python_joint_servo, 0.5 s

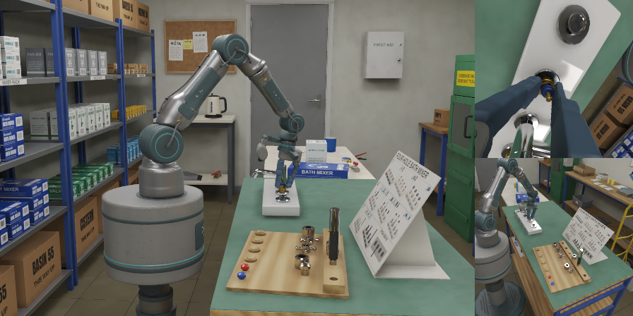R joints -32 34 107 5 48 -71, 437 274 82, -17 -3 -98, -97 -15 18, 23. Torso joints 175. Base. Camera 394 -1672 528, -6 98 -17, 100 6 0
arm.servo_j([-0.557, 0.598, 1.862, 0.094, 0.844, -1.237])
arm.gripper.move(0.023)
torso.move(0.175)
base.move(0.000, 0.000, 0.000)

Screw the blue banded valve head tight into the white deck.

arm.servo_j([-0.512, 0.545, 1.966, 0.299, 0.654, -0.291])
arm.gripper.move(0.000)
base.move(0.000, 0.000, -0.001)
